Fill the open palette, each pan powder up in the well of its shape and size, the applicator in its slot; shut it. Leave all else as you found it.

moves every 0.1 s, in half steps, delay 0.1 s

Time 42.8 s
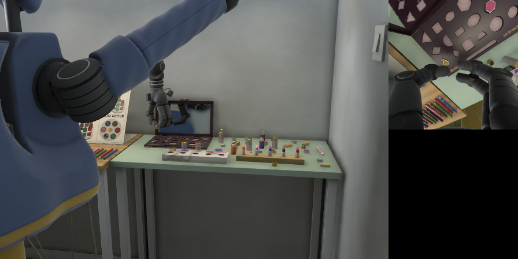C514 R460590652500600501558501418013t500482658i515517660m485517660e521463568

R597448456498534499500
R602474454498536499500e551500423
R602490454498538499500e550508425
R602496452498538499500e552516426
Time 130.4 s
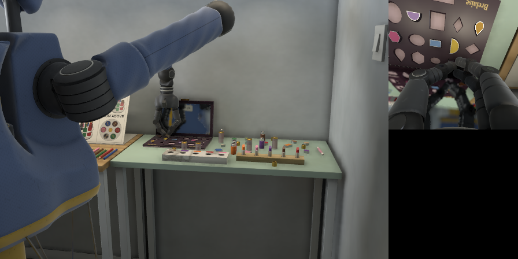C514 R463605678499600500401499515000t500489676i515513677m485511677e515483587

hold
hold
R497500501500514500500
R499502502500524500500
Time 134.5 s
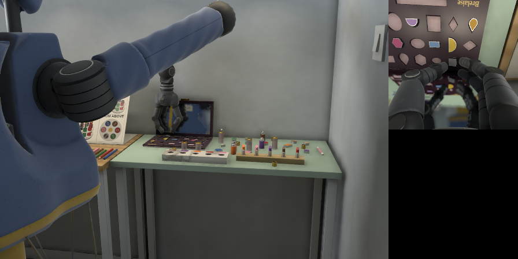C514 R464603679499600500404499527023t500476677i515522678m485522678e516484587

hold
R501502498504498512500t500501500
R503506495507498523500t500504498i500497499m500497499
R509508494510498527500t500503500i500497500m500497500
R505508496509496524500t500502500i500499500m500498500
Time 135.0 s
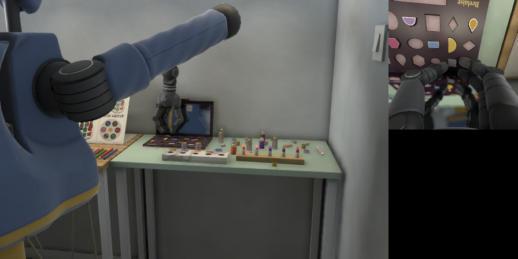C514 R464604678488599504404487526021t500478676i515521677m485521678e526490580

R499508497505498515500t500505499i500496499m500496499
R495508501503500507500t500501500i500500501m500499500
R495510501t500504498i500497499m500496499
R497506498t500499501i500499501m500500501
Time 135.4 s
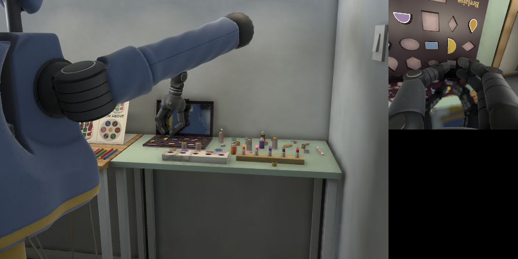C514 R464606678478597507406477524015t500481676i515519678m485518677e530495577

R497502498t500502500i500498500m500499500
Rt500505499i500496499m500496499
Rt500500501i500499500m500499500
Rt500497501i500501500m500501500
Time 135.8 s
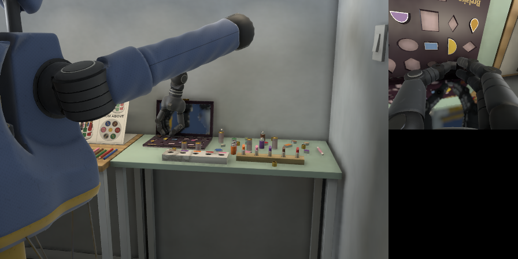C514 R464607678478597507406477524009t500484675i515516677m485516677e531495577

Ri500502501m500502501
Rm500502501
Rt500497502
Rt500498501i500499500m500499500
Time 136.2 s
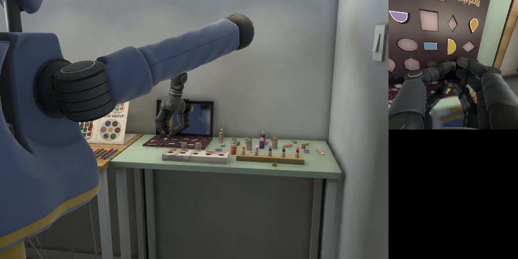C514 R464607678478597507406477524013t500482676i515518678m485518678e531495577

Rt500503501i500495500m500495500
Rt500504500
Ri500495500m500495500
Rt500505500i500495500m500495500
Ri500495500m500495500
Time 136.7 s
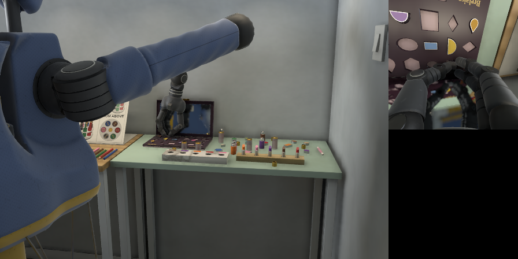C514 R464607678478597507406477524005t500485676i515513678m485513678e531495577

Rt500505500i500500499m500495500
Rt500505500i500501500m500495500
Rt500503499i500496499m500497499
Rt500507497i500492498m500493497
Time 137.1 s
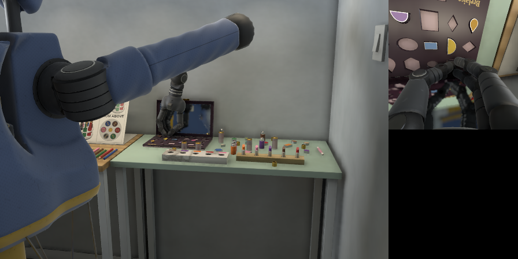C514 R464607678478597507406477524000t500489677i515512678m485510679e531495576

Rt500511494i500489496m500490495
hold
hold
hold
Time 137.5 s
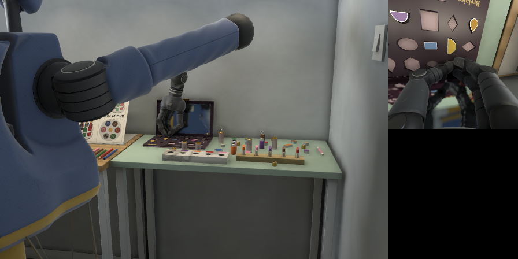C514 R464607678478597507406477524000t500488677i515510678m485510679e531495577

R498498499e495496504
R497494501499500497500
R496492500498500492500
R495492501495500485500
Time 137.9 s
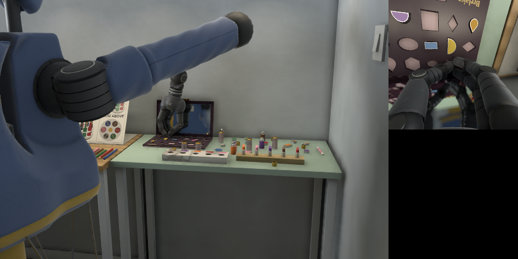C514 R464606678481598506405480524000t500488677i515510678m485510679e528493578

R495492501494502482500
R492494502495502481500
R496494500494500480500
R495494501494500482500
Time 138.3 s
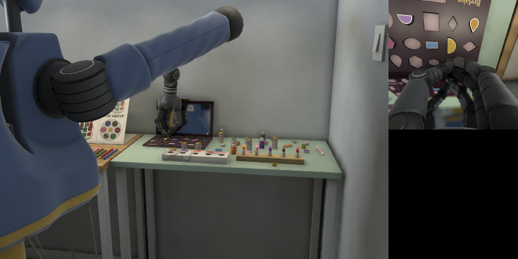C514 R463605678494600502403494525000t500488677i515510678m485510679e520487585

R495494501497500489500
R498496499
hold
hold
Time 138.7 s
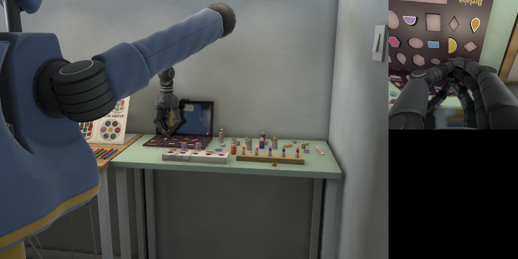C514 R463605679499600501403499525000t500488677i515510678m485510679e516485587

R498500499
R498502499500502500500
R498504499
R498504499
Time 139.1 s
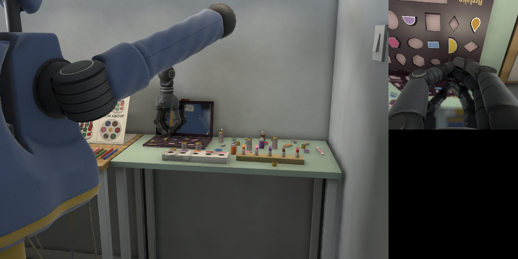C514 R464606679499600501403499526000t500488677i515510678m485510679e517486587

R497504501
R497504501
R497506501
R497506501
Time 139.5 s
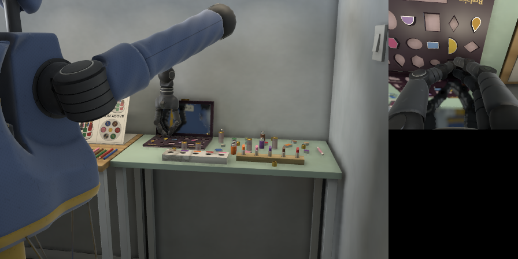C514 R463607679499600501403499526000t500489676i515510678m485510679e517487587

hold
R498500499
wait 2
Rt500509496i500492497m500492496
Rt500503498i500498498m500498498
Rt500496500i500504500m500504499
Rt500493501i500507500m500507500
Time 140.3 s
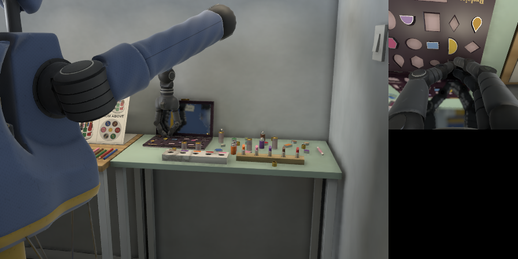C514 R464607679499600501403499526000t500488676i515511678m485511678e517487587

Rt500492501m500507500
Rt500492501
Rt500494501m500502500
hold
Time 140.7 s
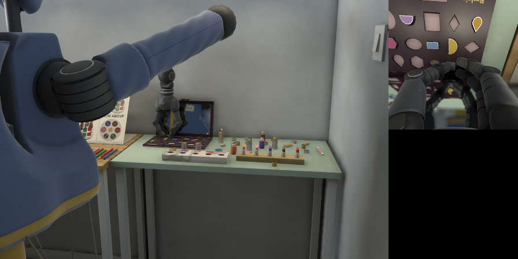C514 R464608679499600501403499526014t500480677i515517678m485517678e517487587

Rt500499500
Rt500502500
hold
hold
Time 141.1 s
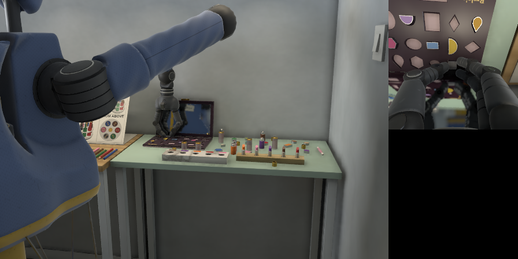C514 R464608679499600501403499526014t500480677i515517678m485517678e517487587

R497494501t500497500i500504500m500504500
R497490501t500496500
R498484499i500504500m500504500
R498482499
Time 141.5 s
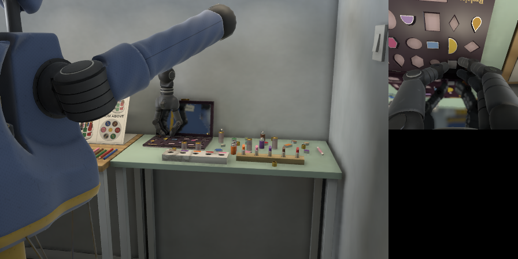C514 R464606679499600501403499526020t500477677i515521678m485521678e517486587

R497486498
hold
hold
hold
R502486497t500502499i500499499m500499499
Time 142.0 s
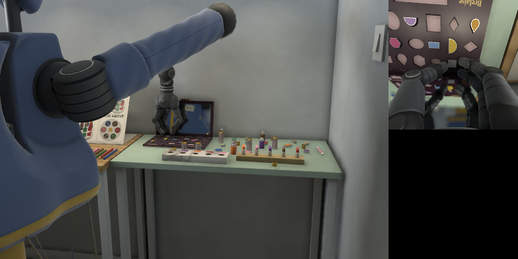C514 R463605679499600501403499526022t500477677i515521678m485521678e517486587

R508472491498502499500t500506498i500496499m500496499
R522466476498504499500t500502500i500498500m500499500e515478474
R540468457500508500500t500505498i500496499m500496499e534480455
R563478438500512500500t500508497i500493498m500493498e555492435
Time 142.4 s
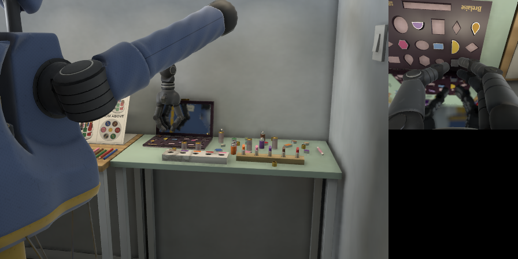C514 R467599675499600500404499528016t500480676i515519678m485519677e521481580

R577492423500512500500t500501500i500499500m500500501e567502424
R586498416498514499500t500502500i500498500m500499500e569506416
R587498414498516499500t500494503i500504502m500504502e567508412
R585498413498514499500m500502501e562508409
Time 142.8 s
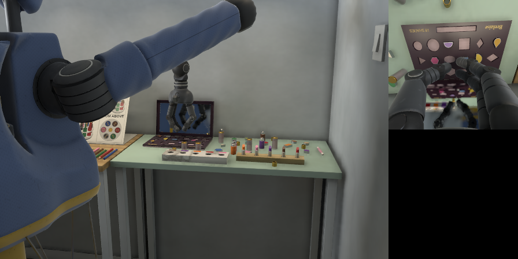C514 R485598658500600501407499538010t500484675i515516677m485517677e536481561

R585496413498514499500e550486406
R586498412498516499500e538474406
R584496415498514499500e538488406
R577498423497512501500e538506413
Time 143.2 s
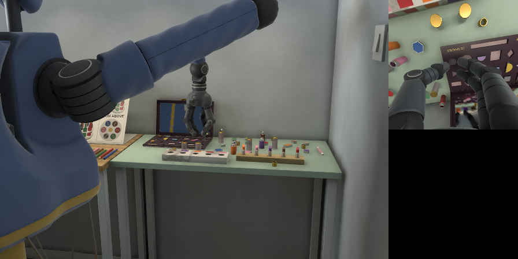C514 R505598639500600501412500548016t500480677i515519678m485519678e546478540

R565498434497512501500e533512426
R546496455498508499500e522510448
R525496473499504497500e510506471
R510498487
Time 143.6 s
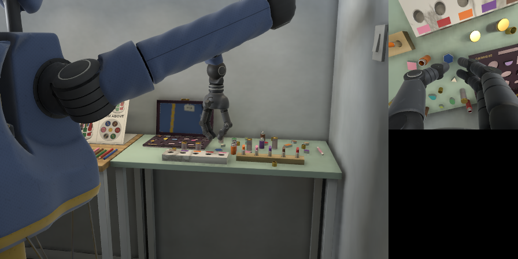C514 R518598627500600500416499554016t500480677i515519678m485519678e552479527

R500498496498502499500
hold
R497498501500500500500
R497500501
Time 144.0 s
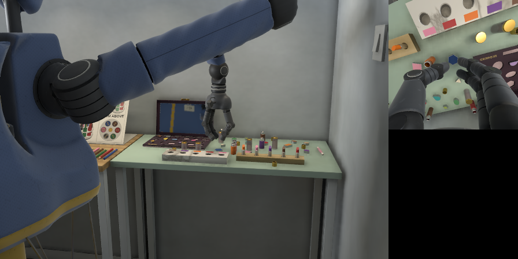C514 R519598626500600500417500555016t500480677i515519678m485519678e552479526

R497514501
R495532501
R495540501
R497536501
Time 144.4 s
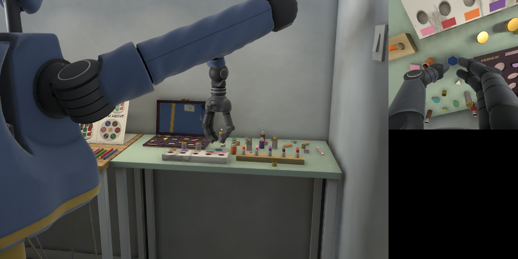C514 R519603626500600500416500555016t500480677i515519678m485519678e552483528

R498528499e505516508
R498518499
hold
hold
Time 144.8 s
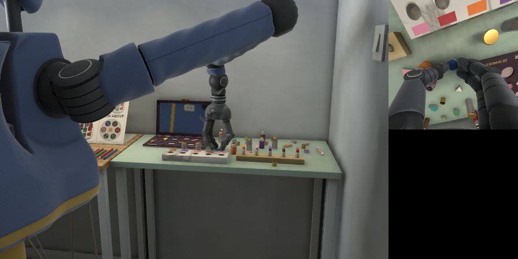C514 R519609626500600500416500555016t500480677i515519678m485519678e553484530

hold
Rt500504500i500496500m500495500
R496500500t500505500i500495500
Rt500505500i500495500m500495500
Rt500505500i500494500m500494500
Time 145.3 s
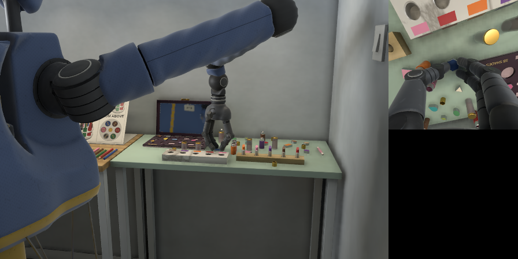C514 R519609626500600500416500555011t500482677i515517679m485515678e553484530

Rt500506500i500498500m500499500
Ri500499499
Rt500507499
Rt500506500
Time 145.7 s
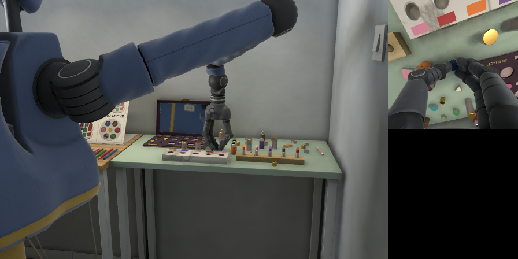C514 R519608626500600500416500555006t500487677i515517679m485514679e553484530

Rt500504498i500493498m500495498
Rt500507496i500489496m500491496
Rt500510494i500486495m500488495
hold
Rm500489496
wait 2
R496490500t500510496i500489496m500491497
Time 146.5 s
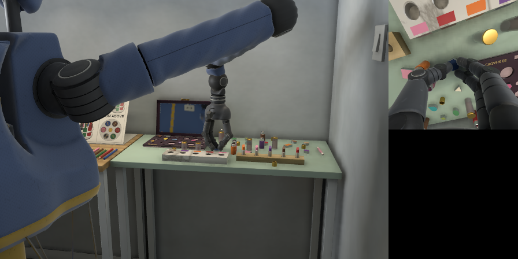C514 R519608627500600500416500555005t500487676i515516679m485514678e553484530

R492478505t500509497i500490497m500492497
R482466522500496500500t500506498i500492498m500496499
R470462538500492500500t500504499i500492498m500499500
R459474557500488500500i500492497m500501500e471482560
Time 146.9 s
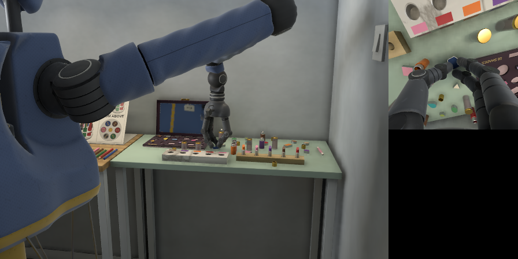C514 R516604630500600500415500553002t500488676i515517680m485508676e551482533

R448488571500486500500i500493497m500501500e465490577
R444496578500486500500e461496584
R443498580500484500500
R443496580501484498500
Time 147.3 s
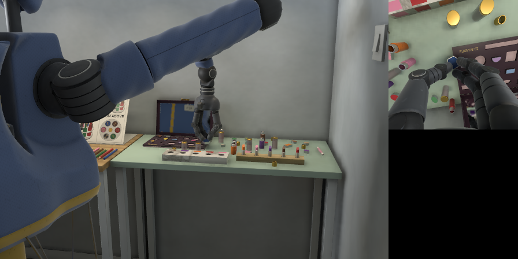C514 R505602645499600499410500544003t500487677i515516679m485508677e541479551

R441496579503484499500
R441496579502484501500e451502578
R445496576500486500500e447500576
R454500565501488498500e454506565
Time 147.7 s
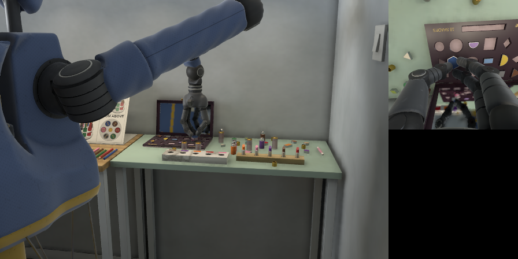C514 R493602663499600499406500533003t500487677i515516679m485508677e530479569

R463506550503490499500e467512548
R477506530
R486504515502498501500t500505498i500493498
hold
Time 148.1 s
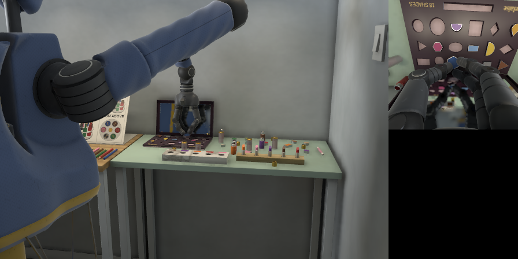C514 R486603672500600499404500527003t500487677i515516679m485508677e524480576

R497500501
R498498499
hold
hold
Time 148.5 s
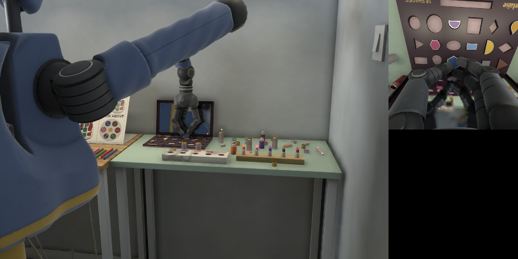C514 R485604673499600500404499527002t500487677i515516679m485508677e524480576

hold
R498496499
hold
R498496499
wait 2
R500500504
R501504510501504498500
R500506507
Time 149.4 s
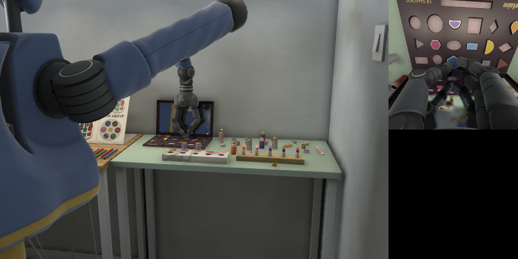C514 R486604674499600500404499527002t500487677i515516679m485508677e524481577

R499506502
R498506499
R498504499
R498506499
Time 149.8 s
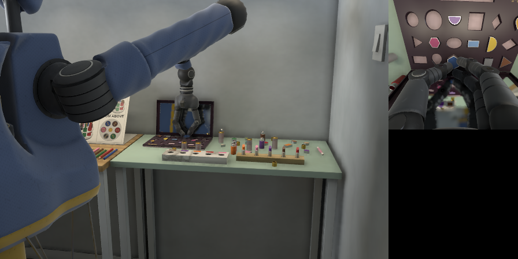C514 R486606674500600500404500529002t500487677i515516679m485508677e524482577

R498506499
hold
hold
R497498501
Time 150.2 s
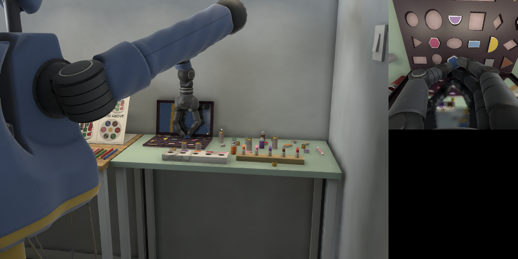C514 R486606674500600500404500529002t500488676i515517680m485508677e524482577

hold
hold
hold
R498496499
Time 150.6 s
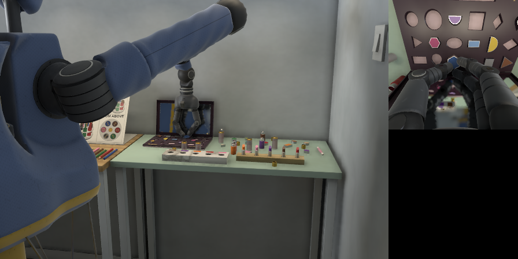C514 R486606674500600500404500529002t500488676i515517680m485508677e524482577

hold
hold
hold
hold
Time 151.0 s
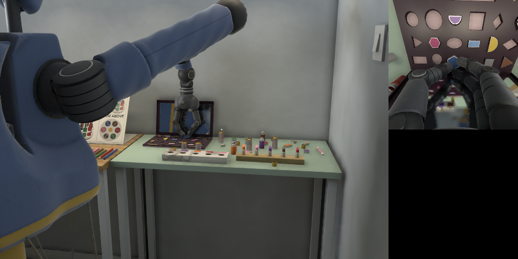C514 R486606674500600500404500529002t500488676i515517680m485508677e524482577

Rt500503498i500493497m500501500
Rt500498499i500497498m500505501
Rt500494500i500501498m500509501
Rt500492500i500502498m500509501
R498498499i500503499
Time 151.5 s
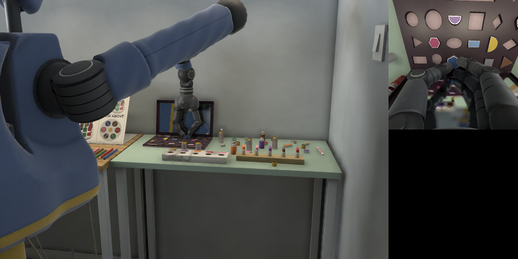C514 R486606674500600500404500529008t500485676i515517678m485514677e524482577

Ri500502500
hold
hold
R493504496
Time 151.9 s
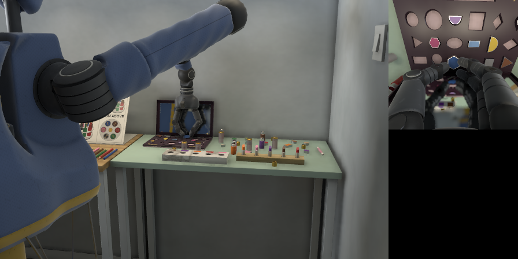C514 R486606674500600500404500529017t500479676i515519678m485518678e524482577

R488510493498502499500
R490508494
hold
hold
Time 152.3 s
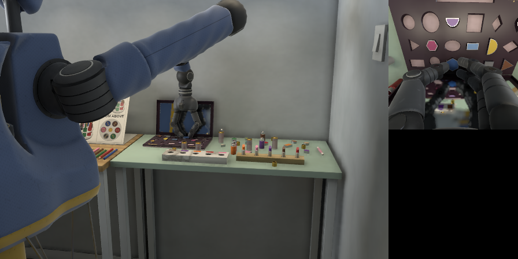C514 R485608673500600499404500530017t500479676i515519678m485518678e524483578

R498498499t500503500i500496500m500496500
Rt500504500
Ri500496500m500496500
Rt500504500i500495500m500496500
Rt500505500i500495500m500496500
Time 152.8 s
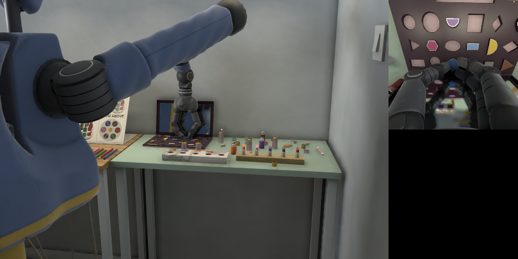C514 R485608673500600499404500530012t500481677i515516678m485515678e524483578

Rt500505500i500495500m500496500
Rt500505500i500499500m500495500
Rt500505500m500495500
Rt500501500i500497499m500499500
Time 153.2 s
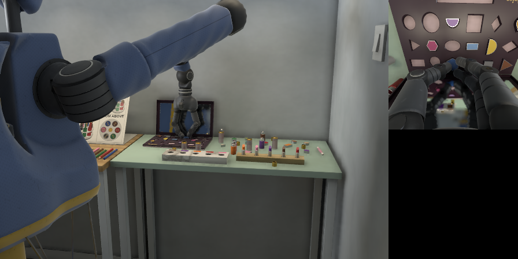C514 R485607673500600499404500530005t500485677i515515679m485511678e524483578

Rt500505498i500493498m500497498
Rt500509495i500490496m500493496
Rt500512495i500488496m500491496
hold
Rt500512495
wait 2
R497500498500494500500
R497500498500490500500
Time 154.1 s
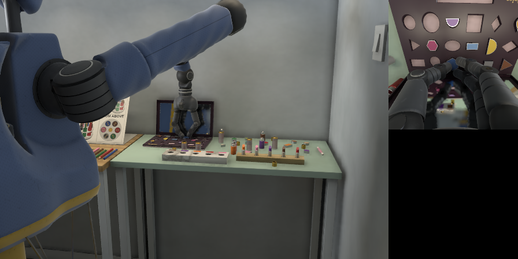C514 R485607673500600499404500528004t500485677i515514679m485510678e524483578

hold
R496500495
hold
R496504495
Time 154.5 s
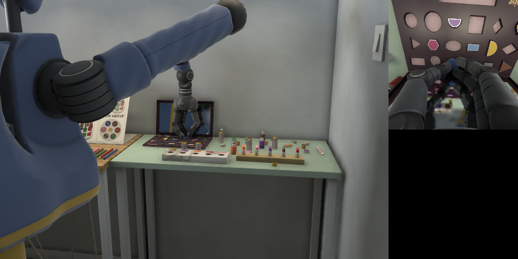C514 R485607673500600500403500525004t500485677i515514679m485510678e524483578

hold
hold
R498498499500500500500
hold
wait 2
